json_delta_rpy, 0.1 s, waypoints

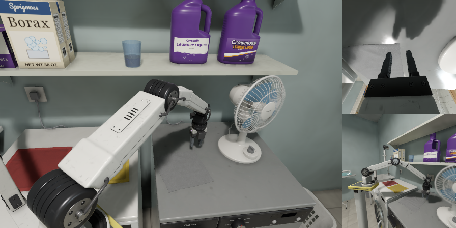R 703 36 50, -3 1 -100, 83 -56 -3, 32. Camera 40 -282 643, 70 50 -52, 60 -80 5

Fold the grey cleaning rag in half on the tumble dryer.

{"arm": {"position": {"x": -1.8, "y": -3.1, "z": -22.1}, "rotation": {"roll": 0.0, "pitch": -0.2, "yaw": -0.8}}}
